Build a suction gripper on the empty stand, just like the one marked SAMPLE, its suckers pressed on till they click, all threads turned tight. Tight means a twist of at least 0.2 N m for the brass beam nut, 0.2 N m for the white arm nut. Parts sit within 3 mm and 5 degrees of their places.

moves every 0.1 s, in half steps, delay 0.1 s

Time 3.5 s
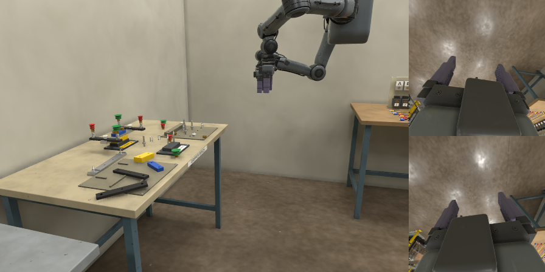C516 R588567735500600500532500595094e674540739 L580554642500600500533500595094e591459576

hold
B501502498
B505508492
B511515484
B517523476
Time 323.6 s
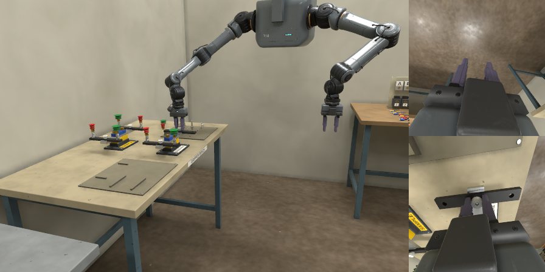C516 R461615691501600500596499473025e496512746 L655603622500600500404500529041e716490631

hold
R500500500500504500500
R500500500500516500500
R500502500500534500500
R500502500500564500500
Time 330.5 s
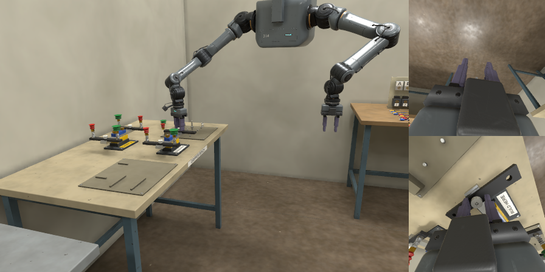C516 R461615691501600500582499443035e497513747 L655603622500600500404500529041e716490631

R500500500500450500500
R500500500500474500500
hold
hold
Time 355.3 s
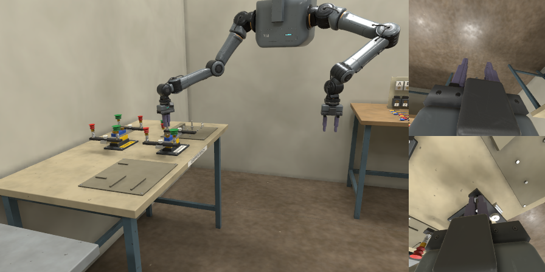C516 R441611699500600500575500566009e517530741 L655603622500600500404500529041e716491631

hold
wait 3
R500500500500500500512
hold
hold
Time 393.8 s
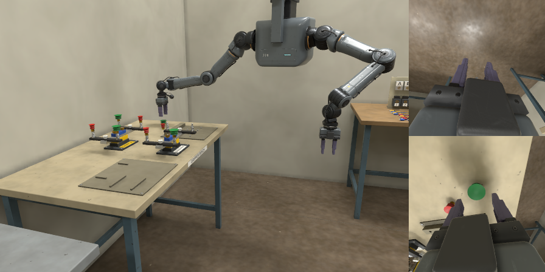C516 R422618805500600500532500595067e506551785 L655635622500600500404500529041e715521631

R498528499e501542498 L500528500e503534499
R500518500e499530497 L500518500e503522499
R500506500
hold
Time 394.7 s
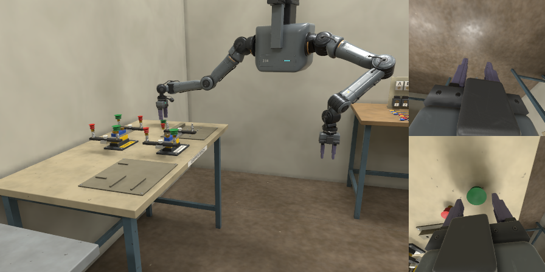C516 R421622805500600500532500595067e506556785 L655639622500600500404500529041e715526631

R496540502
R499540502
R500532500
R500520500
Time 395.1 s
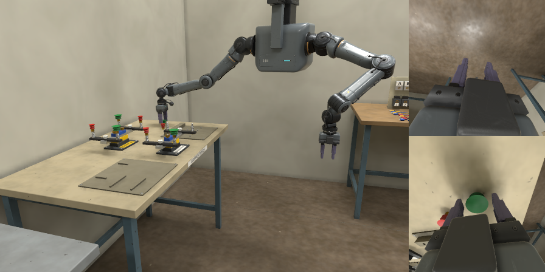C516 R421631806501600500532500595067e504553786 L655639622500600500404500529041e716526631

R500510500
R500504500502500501500
hold
R501500498500500500469
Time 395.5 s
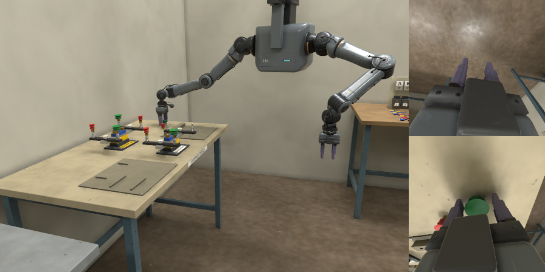C516 R421633806500600500532500595067e504553786 L655639622500600500404500529041e716526631

hold
hold
hold
hold
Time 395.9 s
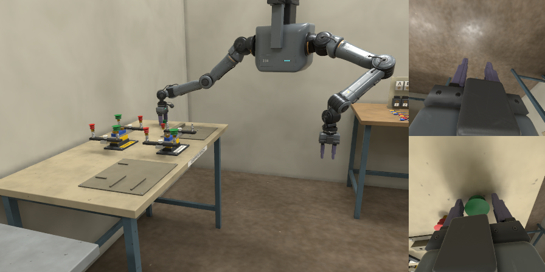C516 R421633806500600500532500595052e504554786 L655639622500600500404500529041e715526631

hold
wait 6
R500496500 L500496500
R500486500e500488500 L500486500e500488500
R500474500e499470502 L500472500e500472500
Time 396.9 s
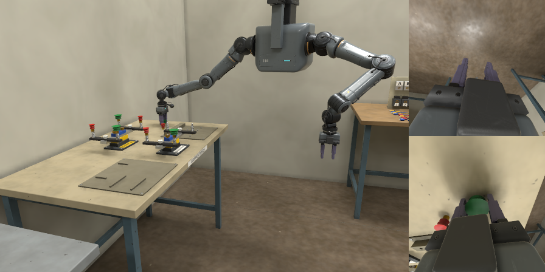C516 R421632806500600500532500595048e504553786 L655638622500600500404500529041e716525631

R499460502e500462500 L500460500e500462500
R500450500e504464498 L500452500e502456501
R501452498e503462499 L500452500e502456501
R500458500e500460500 L500458500e500458500
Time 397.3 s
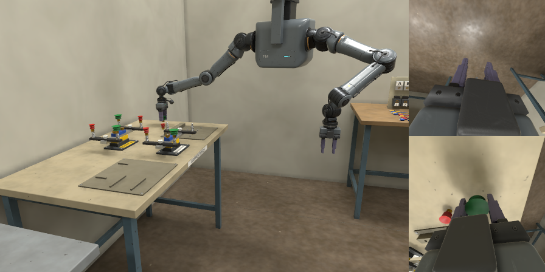C516 R421621806500600500532500595048e505544786 L655627622500600500404500529041e716516631

R499460502e500460500 L499462502e500462500
R500460500e500460500 L500462500e500462500
R500462500e500460500 L500462500e500460500
R500462500e500460500 L500460500e500460500
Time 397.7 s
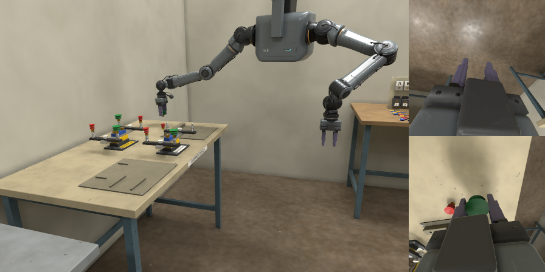C516 R421614806500600500532500595048e505536786 L655620622500600500404500529041e716507631

R500460500e500460500 L500460500e500460500
R500460500e500460500 L500460500e500460500
R500462500e500460500 L500462500e498462499
R500468500e499458502 L500468500e497464501
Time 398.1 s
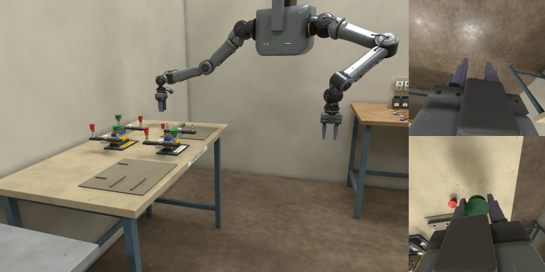C516 R421605806500600500532500595048e505527786 L655611622500600500404500529041e716498631

R500478500e496462502 L500480500e496474499
hold
L500500500
hold
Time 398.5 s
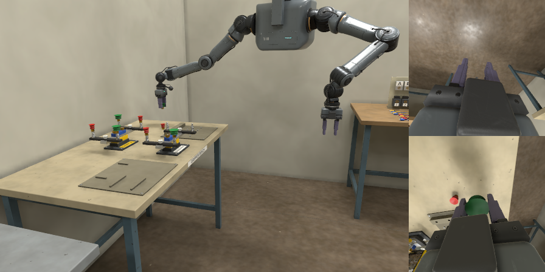C516 R421601806500600500532500595048e504522786 L655608622500600500404500529041e715495631

hold
hold
R501500491
R504498479
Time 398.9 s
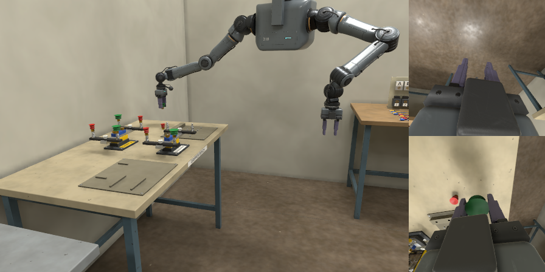C516 R421601805500600500532500595048e504523786 L655607622500600500404500529041e716495631

R509498458
R512498438
R518498418
R520496405
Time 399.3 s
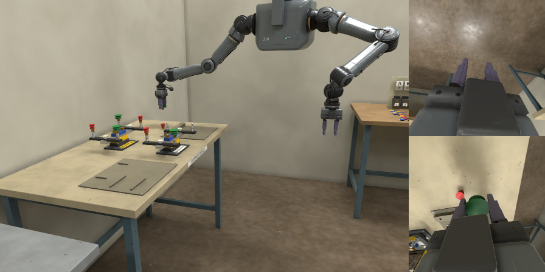C516 R423601792500600500532500595048e510530779 L655607622500600500404500529041e716495631

R522498399
R522496399
R522496399
R522496399
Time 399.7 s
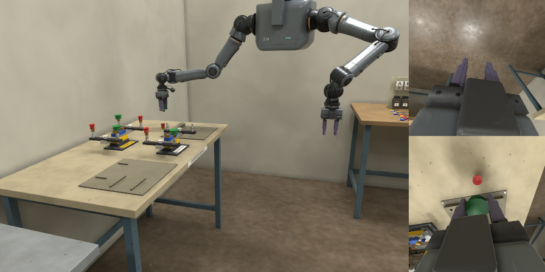C516 R428600770500600501532500595048e517537768 L655607622500600500404500529041e716495631

R522496399
R522496399
R522496399
R520496398
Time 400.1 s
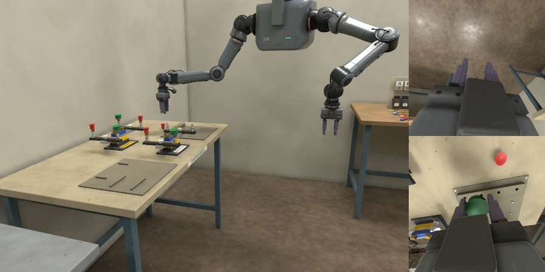C516 R433599747500600500532500595048e521540759 L655607622500600500404500529041e716495631

R522496399
R522496399
R522496399
R521496401
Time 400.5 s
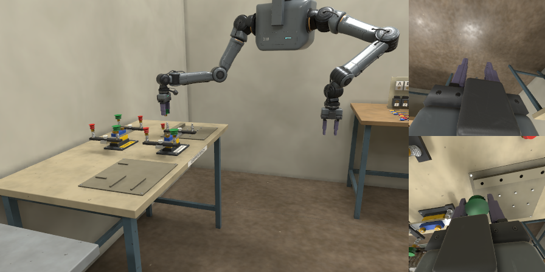C516 R437598725500600500532500595048e523540751 L655607622500600500404500529041e716495631

R521496404
R520496410
R516496422
R514498440
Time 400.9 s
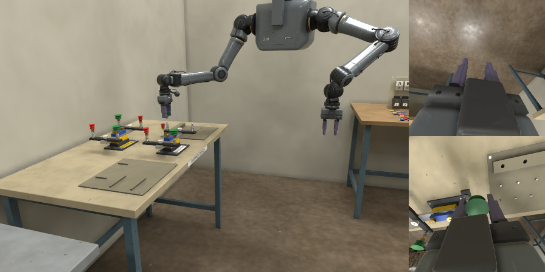C516 R441597705500600500532500595048e522538744 L655607622500600500404500529041e716495631

R510498456
R506498473
R502500487
hold
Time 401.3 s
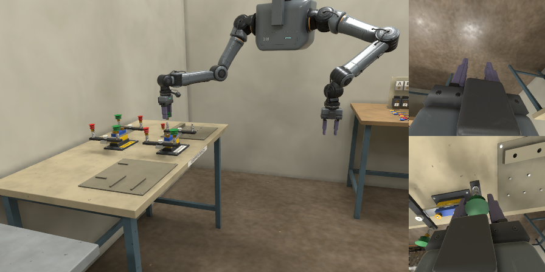C516 R443597698500600500532500595048e521537741 L655607622500600500404500529041e716495631

hold
R500498500
hold
hold
hold
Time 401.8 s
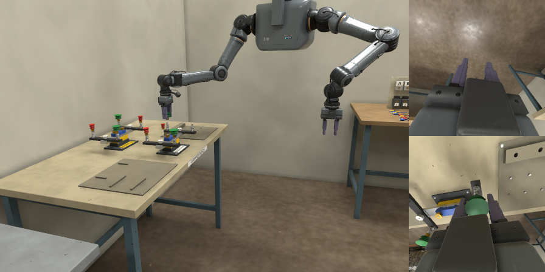C516 R443597698500600500532500595048e521537741 L655607622500600500404500529041e716495631

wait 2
R499502502
R497506501
R497510501498500499500
R498510499
R500512500
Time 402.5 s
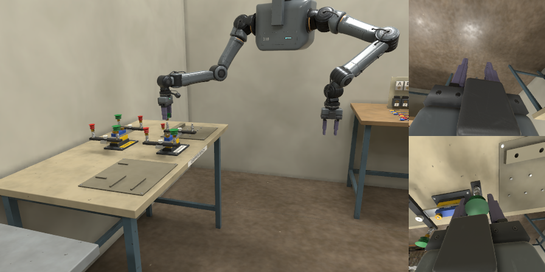C516 R442599698501600499532500595048e521537741 L655607622500600500404500529041e716495631

R500512500
R500510500
R500510500
R500510500
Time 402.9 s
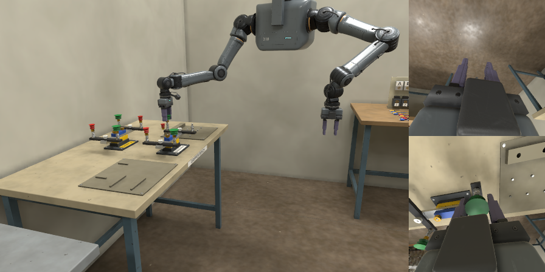C516 R442601698501600499532500595048e521537741 L655607622500600500404500529041e716495631

R500510500
R500510500
R500510500
hold
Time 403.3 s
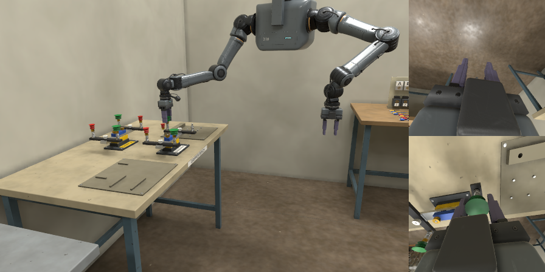C516 R442604698501600499532500595048e520536741 L655607622500600500404500529041e716495631

R502502501499500497500
hold
hold
R503506499
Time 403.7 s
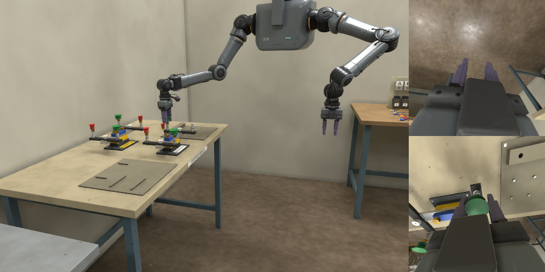C516 R442604698501600499532501595048e520536741 L655607622500600500404500529041e716495631

R503510499
R503514499500500500500
R503516499
R504518501
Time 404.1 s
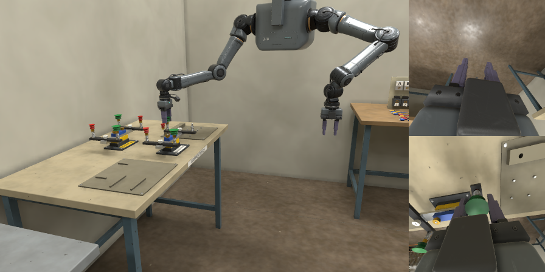C516 R442604698501600499532500595048e520536741 L655607622500600500404500529041e716495631

R504520501
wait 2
R504518501
hold
R504514501
R504508501
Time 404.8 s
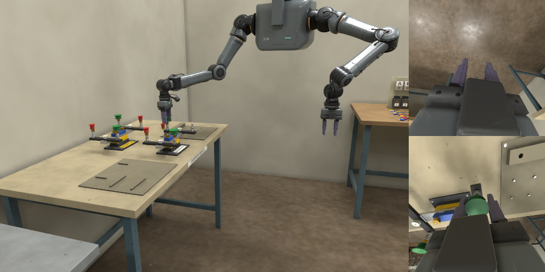C516 R442604698502600500532500595048e519536741 L655608622500600500404500529041e716495631

R504504501
R503502499
hold
R503500499
hold
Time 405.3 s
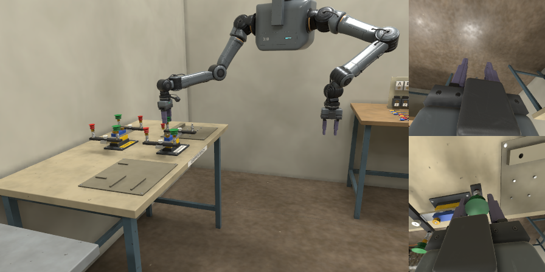C516 R442604698501600499532501595048e520536741 L655607622500600500404500529041e716495631

hold
R503502499501500498513
hold
hold
hold
